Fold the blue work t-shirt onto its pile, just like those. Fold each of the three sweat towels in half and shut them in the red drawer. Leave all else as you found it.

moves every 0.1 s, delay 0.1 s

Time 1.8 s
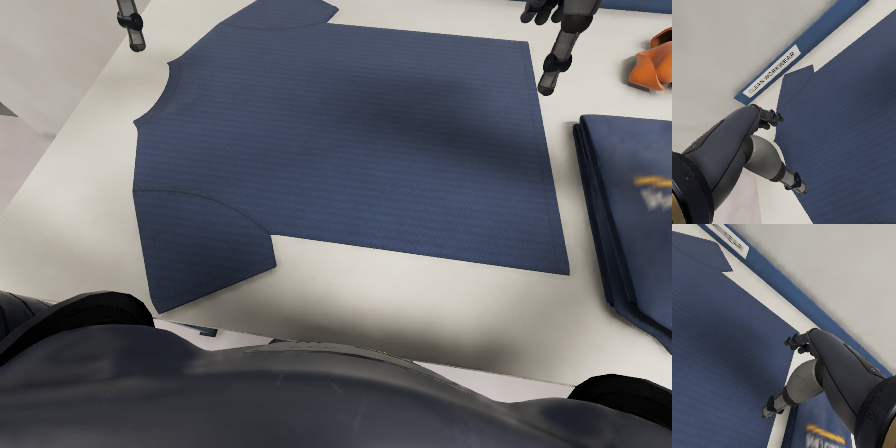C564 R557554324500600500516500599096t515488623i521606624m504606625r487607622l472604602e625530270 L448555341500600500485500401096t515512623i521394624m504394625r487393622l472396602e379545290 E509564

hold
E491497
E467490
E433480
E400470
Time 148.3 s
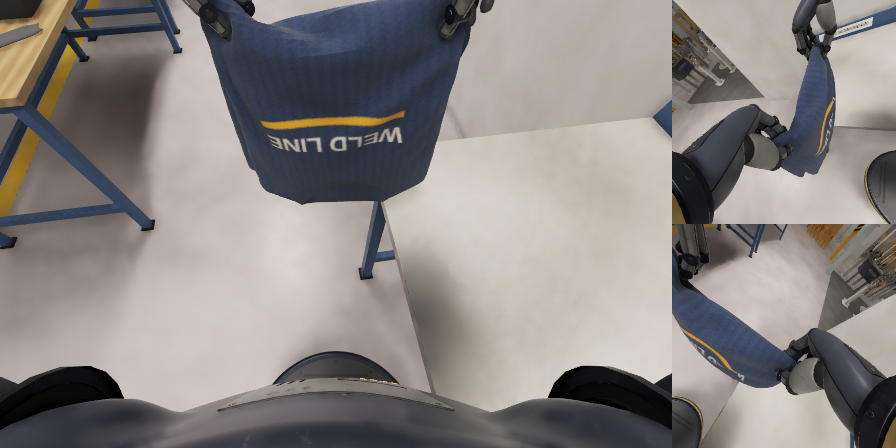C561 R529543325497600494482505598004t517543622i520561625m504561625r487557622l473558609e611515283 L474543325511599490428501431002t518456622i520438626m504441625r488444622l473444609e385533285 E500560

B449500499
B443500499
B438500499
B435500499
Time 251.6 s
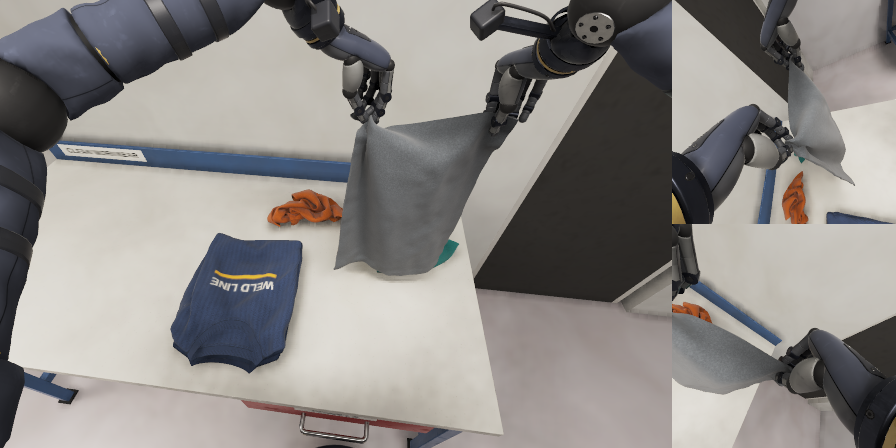C549 R564567355501600505512495599000t512537625i521551626m504551626r487547622l472549609e619545278 L514567361505600502406505466000t516457623i522441627m504444625r488450622l473447610e423538313 E506549

R500506499e500504500 L500505499e500504499
R500513499e499511500 L499513499e500512499
R500519500e499519501 L499519500e500519500
R500524501e500522501 L500524501e499522500
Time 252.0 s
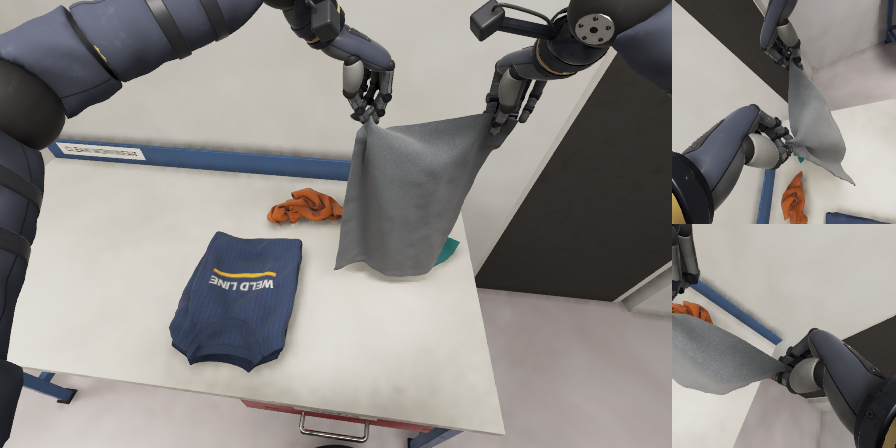C549 R564567355501600505512495599000t512537625i521551626m504551626r487547622l472549609e620545278 L514566361505600502406505466000t516457623i522441627m504444625r488450622l473447610e423538313 E506549

R500526500e500522500 L500526500e499523501
R500523499e500521500 L500523500e499522500
R500519499e499520501 L500519499e500520500
R500518499e499519501 L500519499e500520500
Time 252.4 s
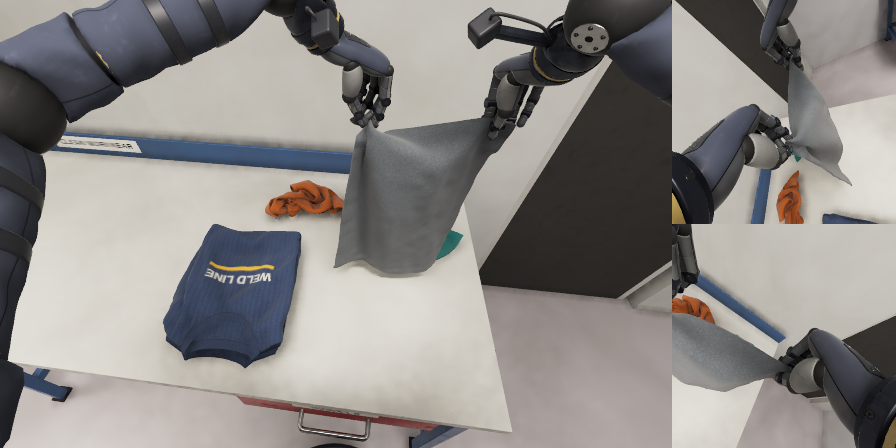C549 R564569354501600505512495599000t512537625i521551626m504551626r487547622l472549609e620546277 L514569361505600502406505466000t516457623i522441627m504444625r488450622l473447610e422539313 E506549

R500518500e499518501 L500518499e500518500
R499518500e499517501 L500518500e500518500
R499518500e499518501 L500518500e500518500
R500517500e499518501 L500517500e500518500
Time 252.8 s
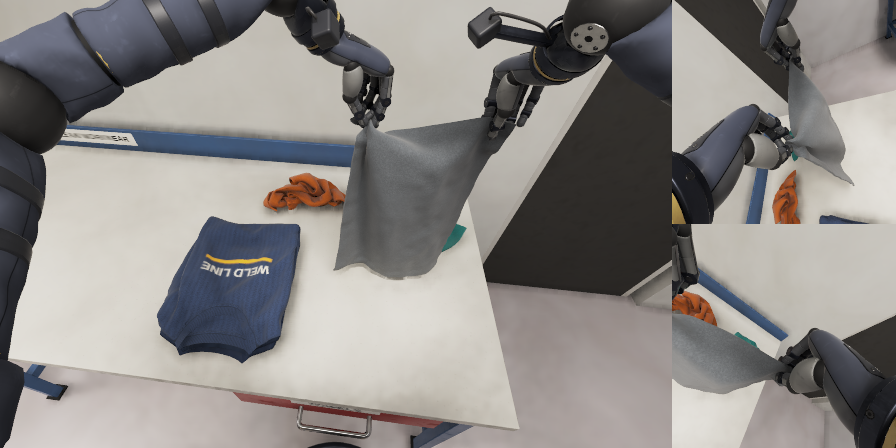C549 R563569355501600505512495599000t512537625i521551626m504551626r487547622l472549609e620546278 L514569361505600502406505466000t516457623i522441627m504444625r488450622l473447610e422539313 E506549

R500516500e500517500 L500516500e500517500
R500516499e500516500 L500516500e500516500
R500515499e500515500 L500515499e500515500
R500511500e499513500 L500511499e500513499
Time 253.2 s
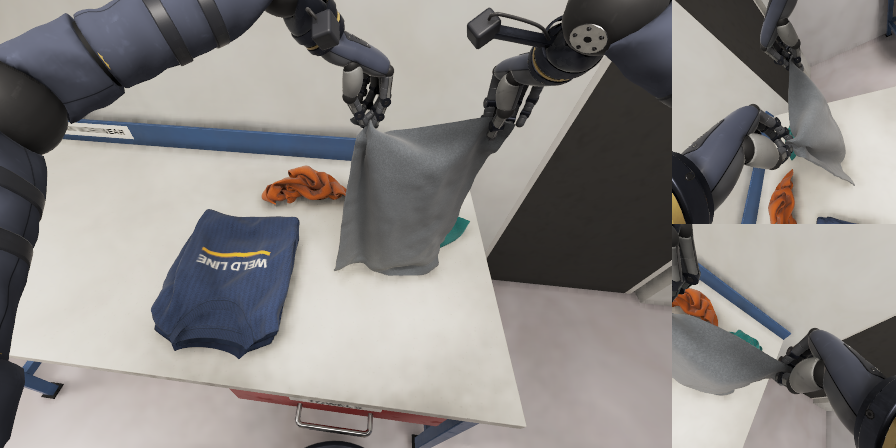C549 R563569355501600505512495599000t512537625i521551626m504551626r487547622l472549609e620546278 L514569361505600502406505466000t516457623i522441627m504444625r488450622l473447610e422539313 E506549

R500505500e498509501 L499505500e501509499
hold
hold
hold
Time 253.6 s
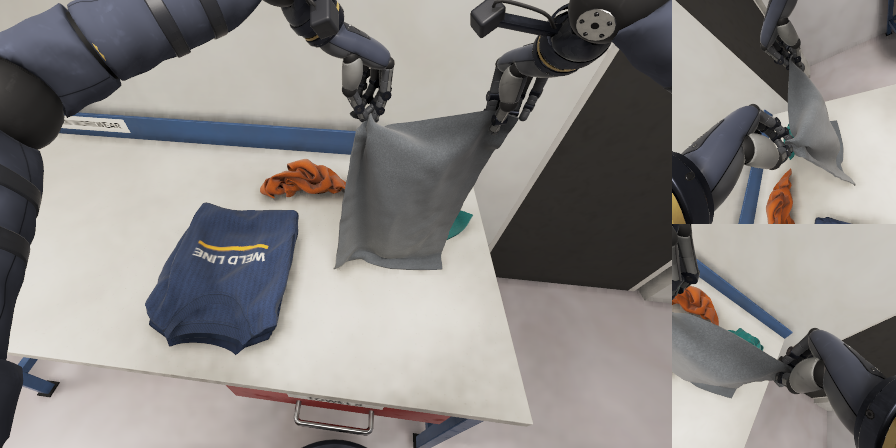C549 R563566355501600505512495599000t512537625i521551626m504551626r487547622l472549609e619544278 L514566361505600502406505466000t516457623i522441627m504444625r488450622l473447610e423536312 E506549

hold
hold
hold
hold
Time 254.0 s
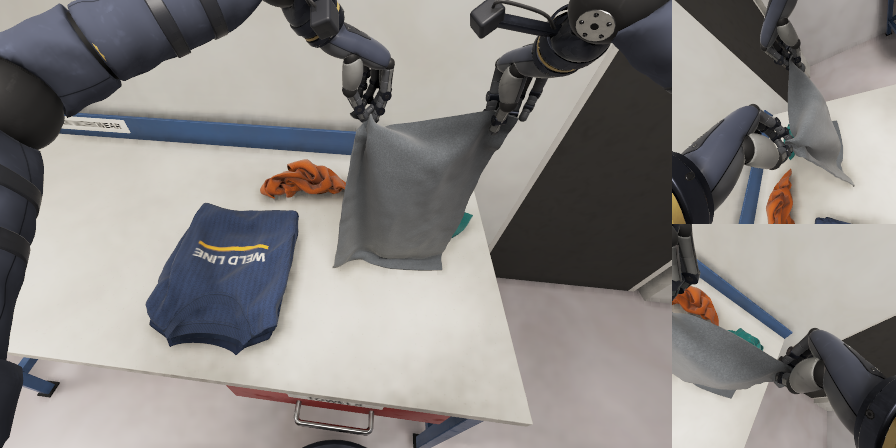C549 R563566355501600505512495599000t512537625i521551626m504551626r487547622l472549609e619544278 L514566361505600502406505466000t516457623i522441627m504444625r488450622l473447610e423537313 E506549

hold
hold
hold
hold
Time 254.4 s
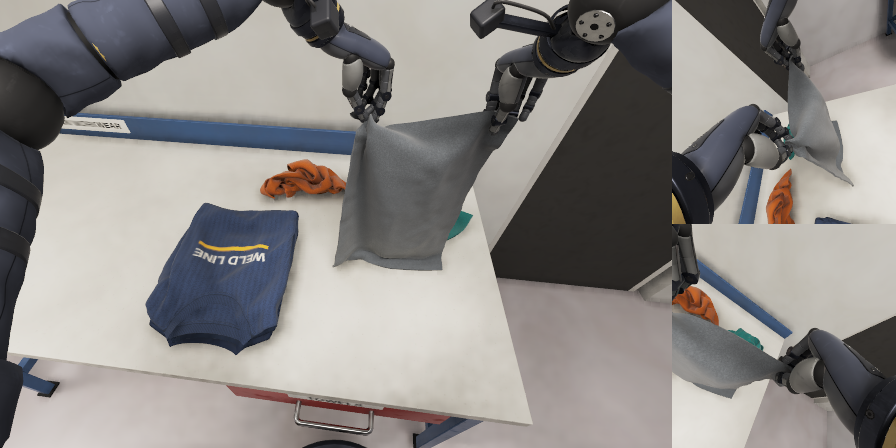C549 R563566355501600505512495599000t512537625i521551626m504551626r487547622l472549609e619544278 L514566361505600502406505466000t516457623i522441627m504444625r488450622l473447610e423537313 E506549

R501493503 L501493503
R501485506 L501485506
R501478509 L501478509
R501475510 L501475510
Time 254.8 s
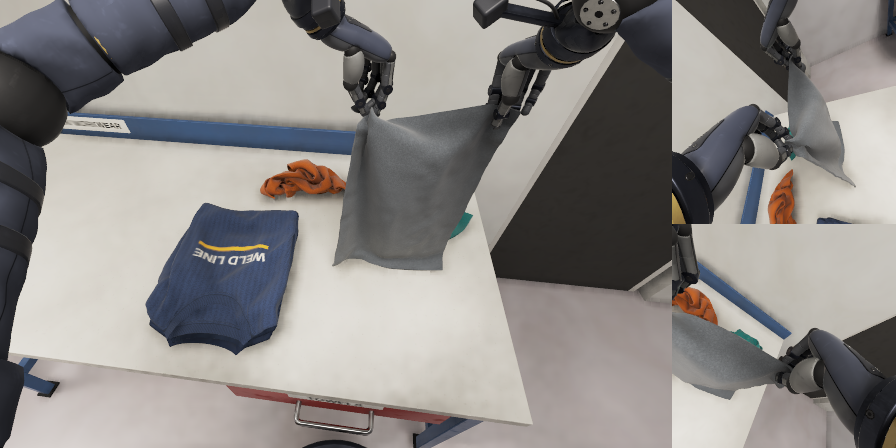C549 R564562356501600505512495599000t512537625i521551626m504551626r487547622l472549609e618542280 L514562363505600502406505466000t516457623i522441627m504444625r488450622l473447610e426535313 E506549

R501478508 L501478508
R500485503 L500485504
R499497497 L500497496
R499508490500500499500 L499509490
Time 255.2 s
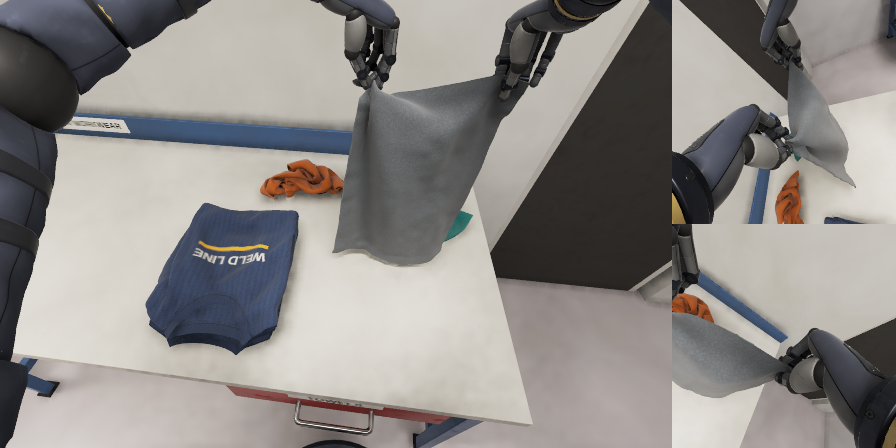C549 R564555359500600505512495599000t512537625i521551626m504551626r487547622l472549609e615539281 L514554365505600502406505467000t516457623i522441627m504444625r488450622l473447610e429532313 E506549

R498518483 L497518483e482505497
R497523478 L497523478e479506496
R497523477 L497523477
R497520478 L497521479
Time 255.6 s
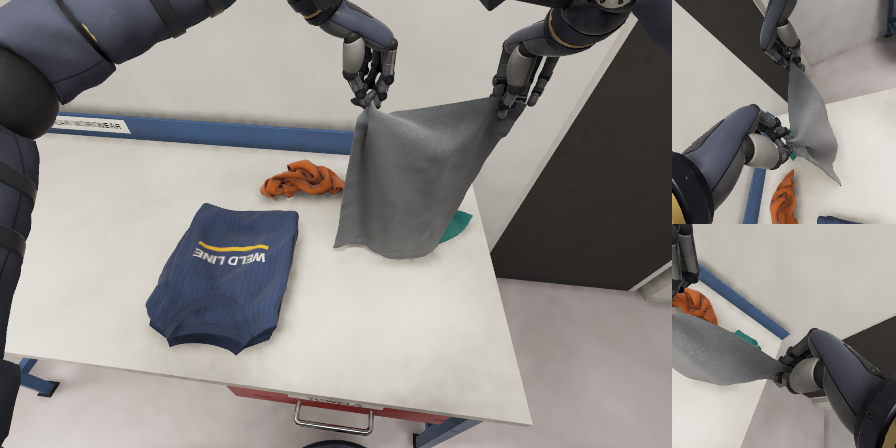C549 R563563351501600505512495599000t512537625i521551626m504551626r487547622l472549609e620543277 L513563358505600502406505466000t516457623i522441627m504444625r488450622l473447610e421535312 E506549

R498519480 L497518480
R498519480 L497518480
R497518479e509504489 L498518479
R497517479 L497517479
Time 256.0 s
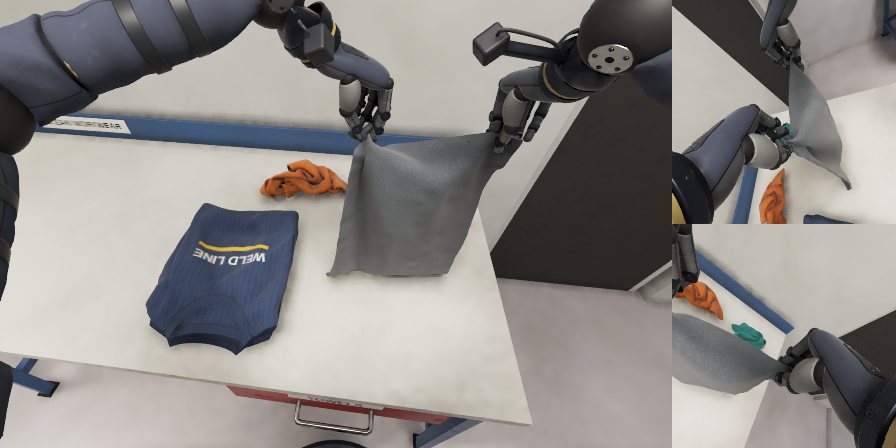C549 R562571342501600505512495599000t512537625i521551626m504551626r487547622l472549609e624546272 L512571349505600502406505466000t516457623i522441627m504444625r488450622l473447610e414538310 E506549

R497516479 L497516478
R496516478 L496516478
R496514479 L496515479e490501495
R496512481 L496513481
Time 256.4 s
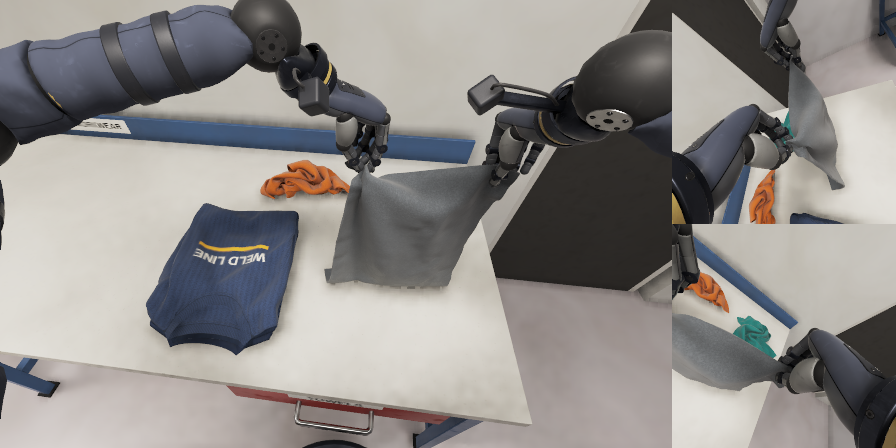C549 R561578334501600505512495599000t512537625i521551626m504551626r487547622l472549609e627549269 L511577341505600502406505466000t516457623i522441627m504444625r488450622l473447610e410540309 E506549

R497509485 L497508486
R498506490 L498506490
R499503496 L499503495
hold
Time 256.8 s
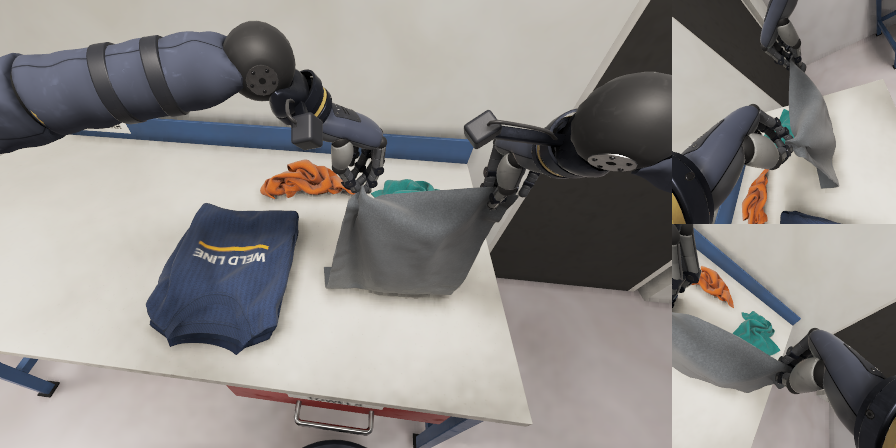C549 R559582328501600505512495599000t512537625i521551626m504551626r487547622l472549609e628550267 L510582334505600502406505466000t516457623i522441627m504444625r488450622l473447610e407541307 E506549

R500500500
hold
hold
B492500500
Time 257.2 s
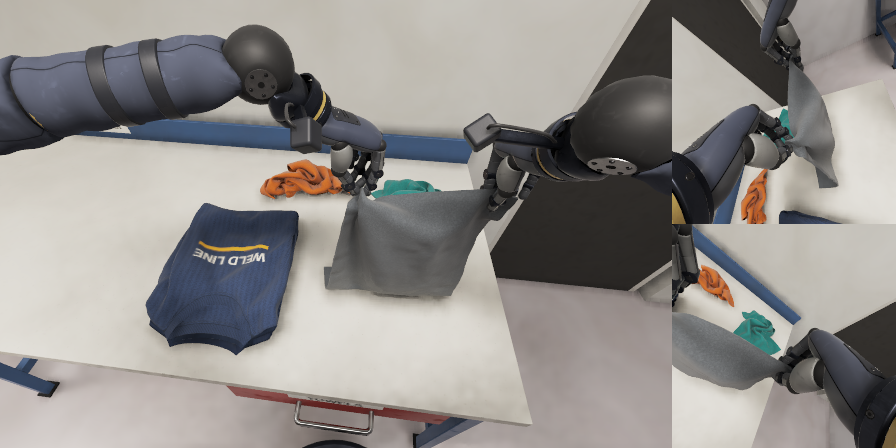C549 R559582327501600505512495599000t512537625i521551626m504551626r487547622l472549609e628550267 L510582334505600502406505466000t516457623i522441627m504444625r488450622l473447610e407540307 E506549

B478500500
B463500500
B453500500
B447500500
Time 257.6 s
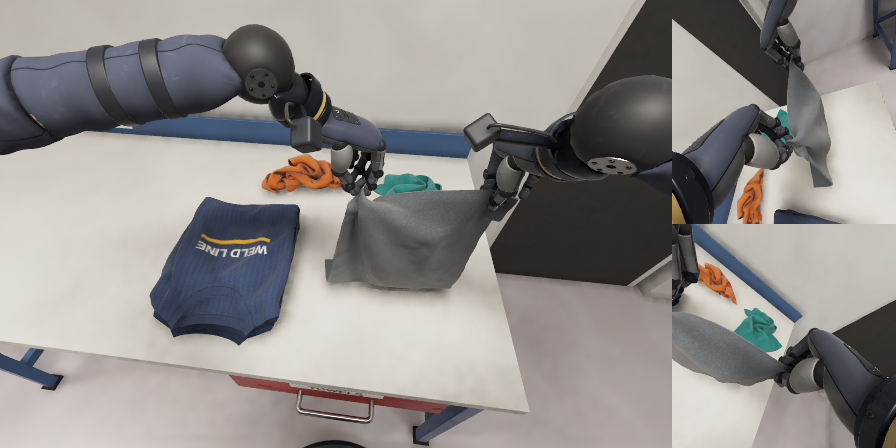C549 R559583327501600504512496599000t512537625i521551626m504551626r487547622l472549609e628550261 L510582333505600501406505466000t516457623i522441627m504444625r488450622l473447610e406540302 E506549

B448500500
B455500500
B467500500
B482500500
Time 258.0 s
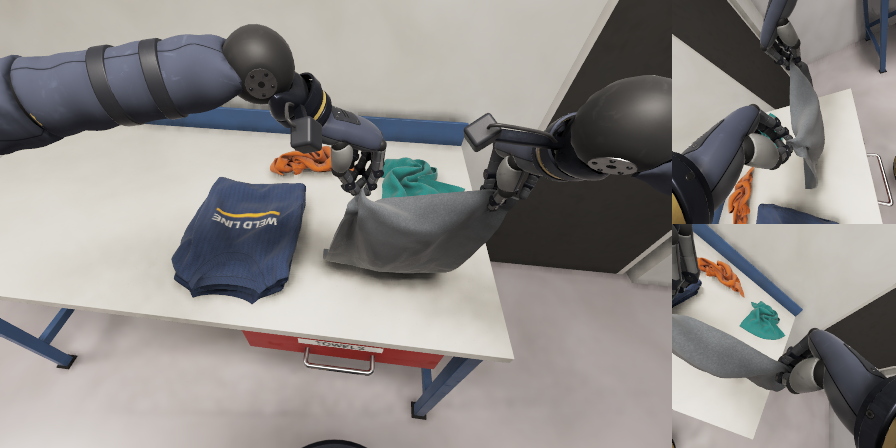C549 R559581328501600506512494599000t512537625i521551626m504551626r487547622l472549609e628550267 L510581334505600502406505466000t516457623i522441627m504444625r488450622l473447610e407541307 E506549

hold
hold
hold
hold
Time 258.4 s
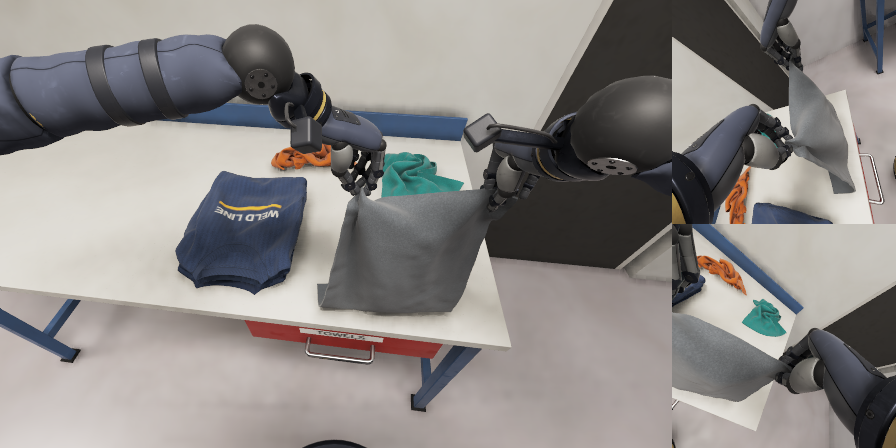C549 R559582327501600505512495599000t512537625i521551626m504551626r487547622l472549609e628550266 L510582334505600502406505466000t516457623i522441627m504444625r488450622l473447610e407540306 E506549

hold
hold
hold
hold
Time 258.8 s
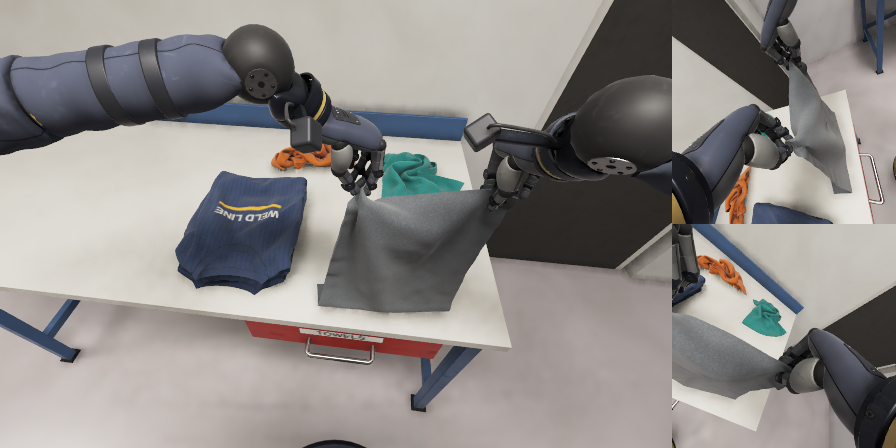C549 R559582328501600505512495599000t512537625i521551626m504551626r487547622l472549609e628550267 L510582334505600502406505466000t516457623i522441627m504444625r488450622l473447610e407541307 E506549

hold
hold
hold
hold
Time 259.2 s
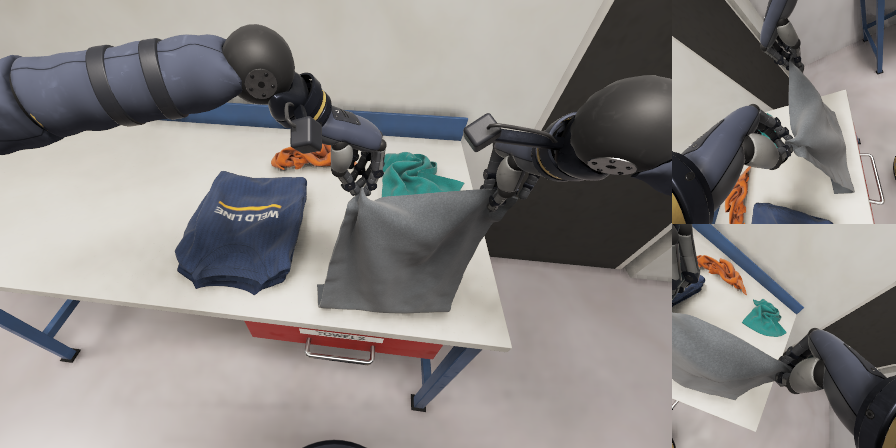C549 R559582327501600505512495599000t512537625i521551626m504551626r487547622l472549609e628550267 L510582334505600502406505466000t516457623i522441627m504444625r488450622l473447610e407540307 E506549

hold
hold
hold
hold
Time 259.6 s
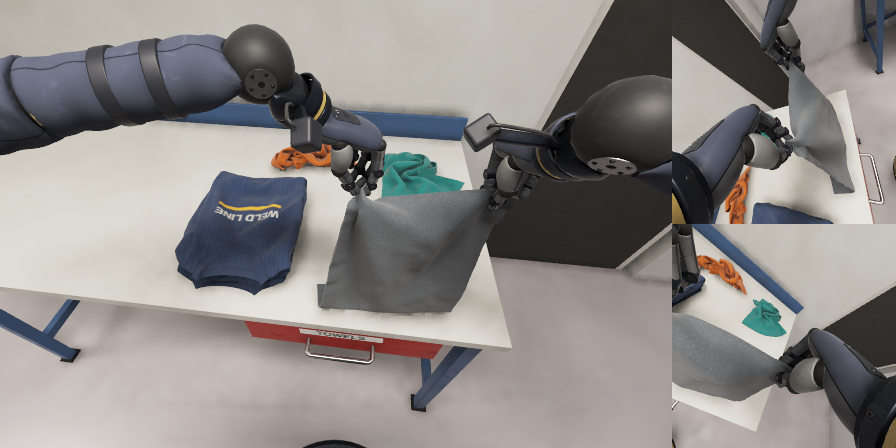C549 R559582327501600505512495599000t512537625i521551626m504551626r487547622l472549609e628550267 L510582334505600502406505466000t516457623i522441627m504444625r488450622l473447610e407540307 E506549

hold
hold
hold
hold
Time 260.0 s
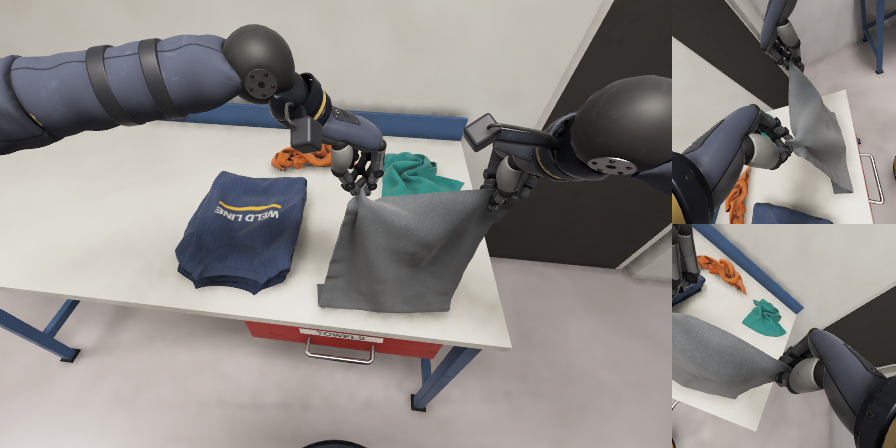C549 R559582327501600505512495599000t512537625i521551626m504551626r487547622l472549609e628550267 L510582334505600502406505466000t516457623i522441627m504444625r488450622l473447610e407540307 E506549

hold
hold
hold
hold
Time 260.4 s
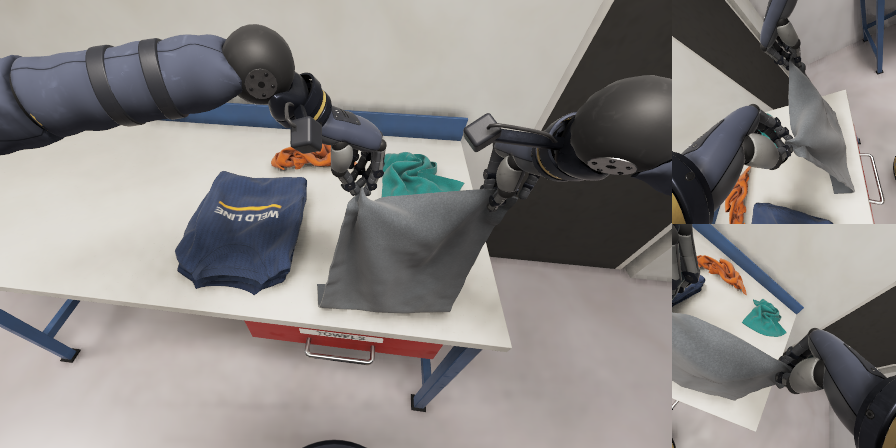C549 R559582327501600505512495599000t512537625i521551626m504551626r487547622l472549609e628550267 L510582334505600502406505466000t516457623i522441627m504444625r488450622l473447610e407540307 E506549

hold
hold
hold
hold
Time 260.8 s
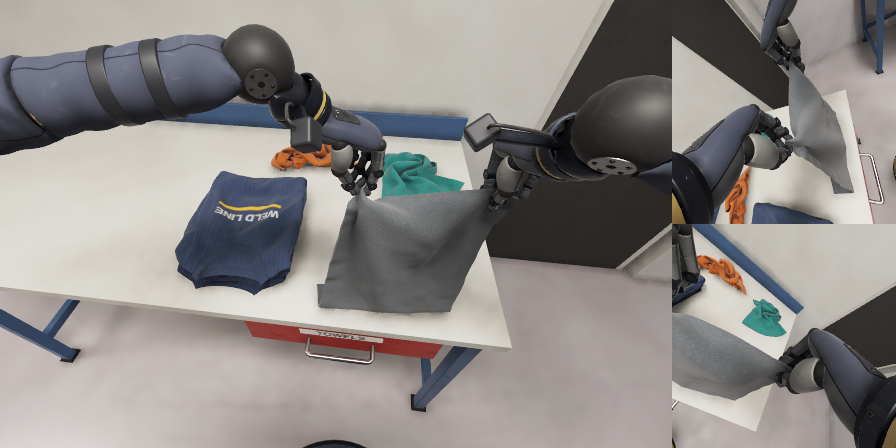C549 R559582327501600505512495599000t512537625i521551626m504551626r487547622l472549609e628550267 L510582334505600502406505466000t516457623i522441627m504444625r488450622l473447610e407540307 E506549

hold
hold
hold
hold
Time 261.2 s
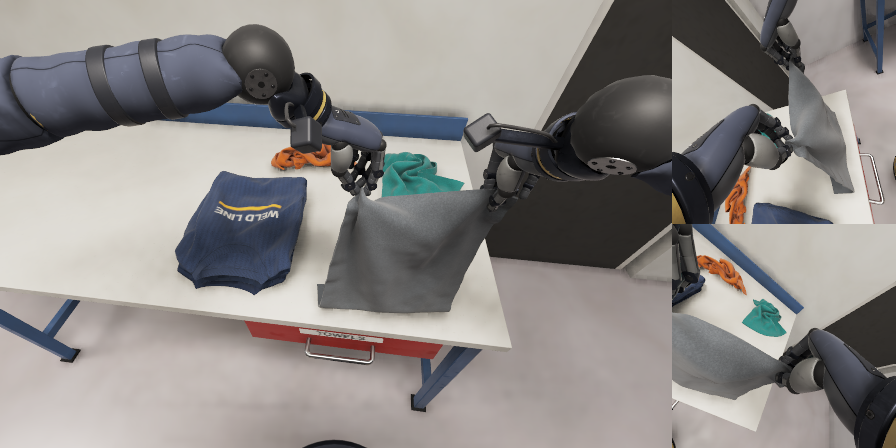C549 R559582327501600505512495599000t512537625i521551626m504551626r487547622l472549609e628550267 L510582334505600502406505466000t516457623i522441627m504444625r488450622l473447610e407540307 E506549

hold
hold
hold
hold
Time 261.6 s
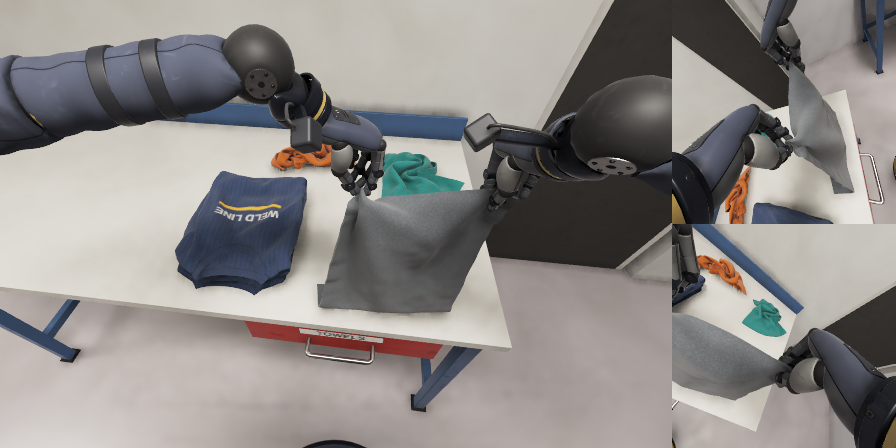C549 R559582327501600505512495599000t512537625i521551626m504551626r487547622l472549609e628550267 L510582334505600502406505466000t516457623i522441627m504444625r488450622l473447610e407540307 E506549

hold
hold
hold
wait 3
R500495500 L500497500
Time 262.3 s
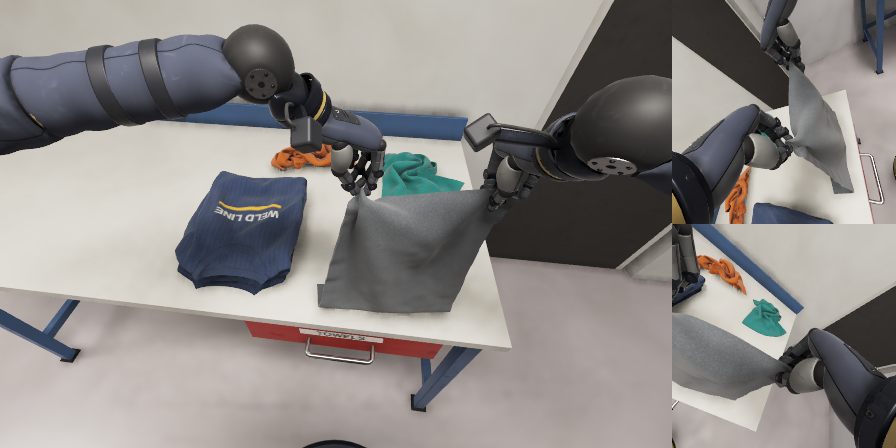C549 R559582327501600505512495599000t512537625i521551626m504551626r487547622l472549609e628550267 L510582334505600502406505466000t516457623i522441627m504444625r488450622l473447610e407540307 E506549

R500489500 L499493500
R499481500 L499489501
R499475501 L499486502
R499473502 L499483502
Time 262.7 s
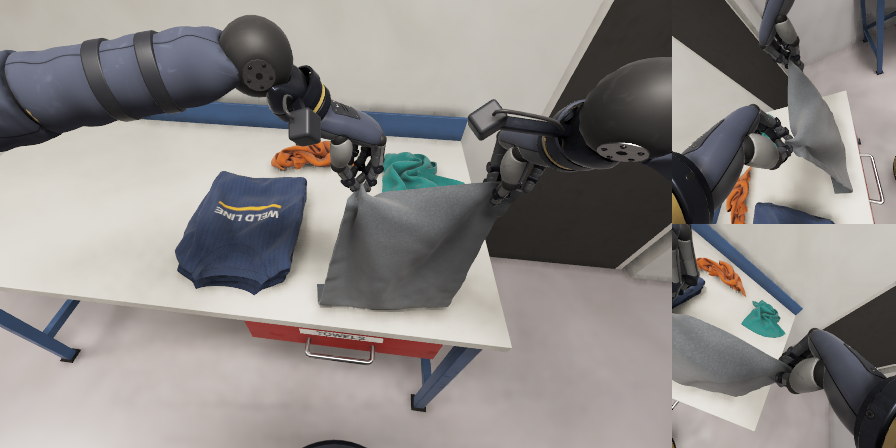C549 R559576328501600505512495599000t512537625i521551626m504551626r487547622l472549609e627547268 L509578334505600502406505466000t516457623i522441627m504444625r488450622l473447610e407539307 E506549

R500473503 L499482503
R500474505 L500482504
R500476506500500501500 L500483506
R501478509 L501483509
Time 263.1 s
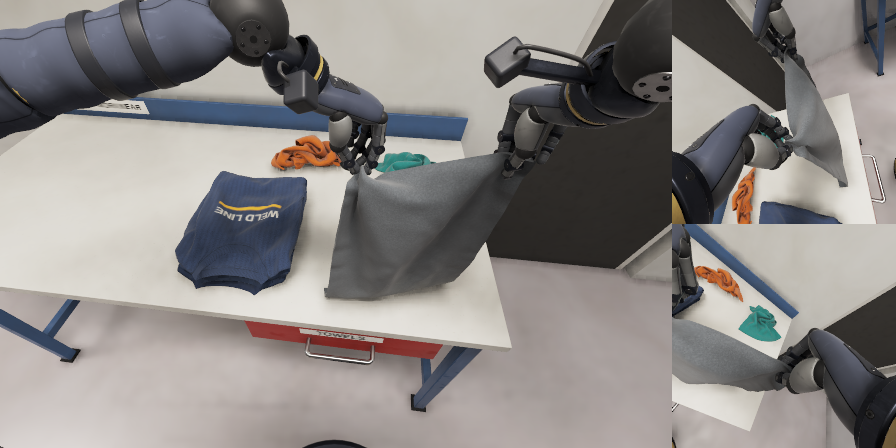C549 R559564329501600505512495599000t512537625i521551626m504551626r487547622l472549609e625543270 L509571336505600502406505466000t516457623i522441627m504444625r488450622l473447610e408536307 E506549

R502480513 L502482513
R503481519e491488508 L502482520
R503483525 L503483525
R503488527 L504487527e515494505
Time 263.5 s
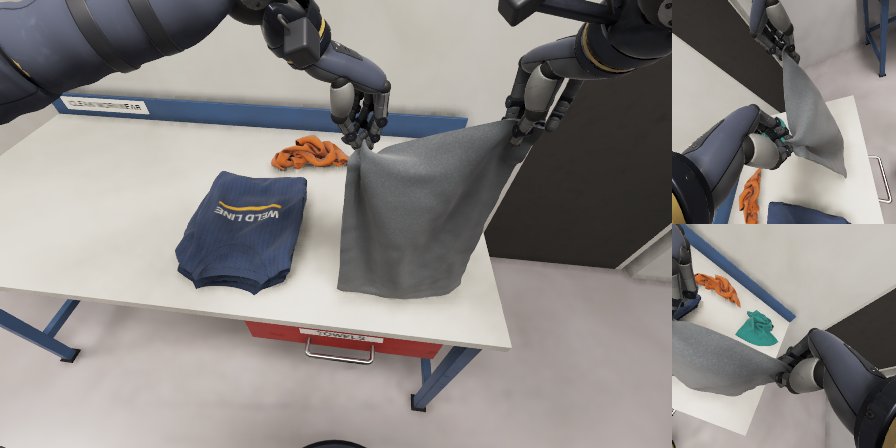C549 R560556336500600505512495599000t512537625i521551626m504551626r487547622l472549609e622539274 L510563343505600502406505466000t516457623i522441627m504444625r488450622l473447610e413534309 E506549

R504494527 L503493527
R504497527 L503497527
R503499526 L504499526
R503500527 L504500527
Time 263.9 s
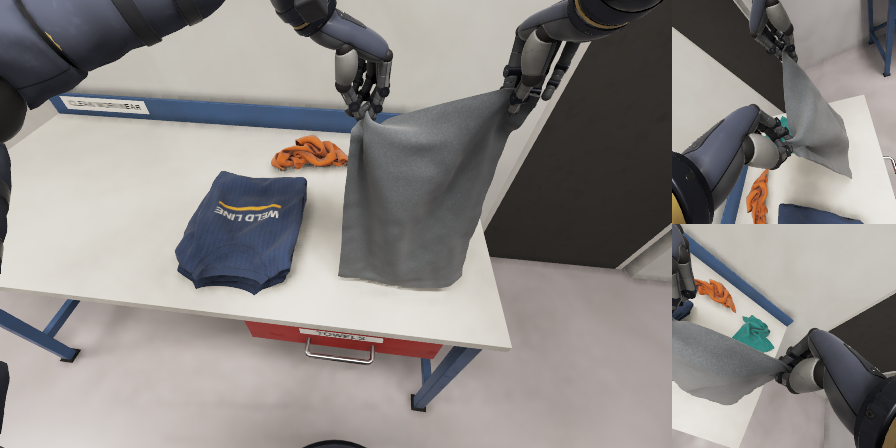C549 R562553348500600504512496599000t512537625i521551626m504551626r487547622l472549609e618538278 L512560355505600502406505467000t516457623i522441627m504444625r488450622l473447610e420534311 E506549

R503500528 L503500527
R503500528 L503500528
R504500527 L503499528
R504500527 L504499528e523498504
